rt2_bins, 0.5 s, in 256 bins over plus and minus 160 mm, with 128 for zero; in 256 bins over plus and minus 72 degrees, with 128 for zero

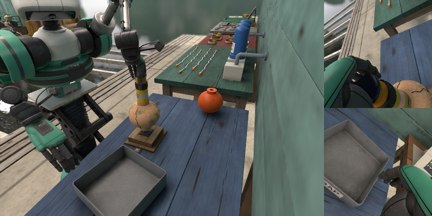R 371 -286 906, -7 0 -100, 100 0 -7, 96, tips 15 -12 123, 21 106 124, 4 106 125, -13 107 122, -28 104 102. L 428 82 1024, 0 1 -100, 48 -88 -1, 62, tips 15 -8 124, 22 -85 126, 4 -85 125, -12 -86 122, -28 -88 109. Base. Camera 868 -473 1335, -45 72 -53, 86 51 -3

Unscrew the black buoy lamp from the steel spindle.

0 128 128 128 128 128 128 0 128 128 128 128 128 128 128 128 128 128 128 128 128 128 128 128 126 128 127 129 39 80 128 128 128 128 127 128 128 127 128 128 127 128 128 127 128 128 128 128
